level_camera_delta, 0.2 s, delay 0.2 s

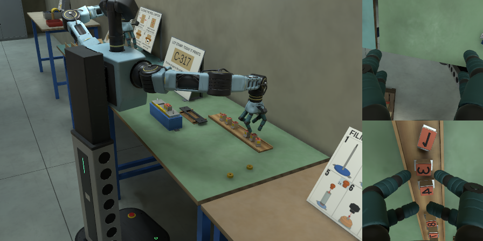R 332 755 1538, 0 100 0, -94 0 -34, 31, tips 19 -24 131, 19 24 131, -19 13 105, -19 -13 105. L -314 511 2119, 0 100 0, 63 0 -77, 112, tips 19 66 131, 19 -66 131, -19 -66 131, -19 66 131. Base. Camera 826, 0 42 91, 100 0 0

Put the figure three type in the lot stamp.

R498528501500500500499t500499500i500500500m500500500r500500500 L500500500 B500500500
